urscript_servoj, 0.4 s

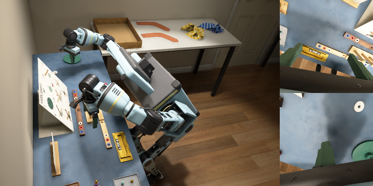R joints 4 99 58 94 100 -113 -16, 433 -542 136, -1 0 -100, 48 -88 -1, 0. L joints 164 19 -95 67 120 -110 51, 556 131 265, 0 0 -100, 0 -100 0, 110. Torso joints 227. Base. Camera 834 898 1147, -44 -62 -65, -86 49 12
servoj([0.0649, 1.7362, 1.0101, 1.6382, 1.7521, -1.9732, -0.2791]) # right
rq_move(255) # right
servoj([2.8686, 0.3393, -1.6599, 1.1615, 2.0893, -1.9179, 0.8884]) # left
rq_move(0) # left
set_torso([0.227])
set_base([0.000, 0.000, 0.0000])

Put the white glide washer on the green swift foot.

servoj([-0.0102, 1.8139, 0.9649, 1.4632, 1.7416, -1.8750, -0.3510]) # right
rq_move(125) # right
set_base([0.000, 0.000, 0.0001])
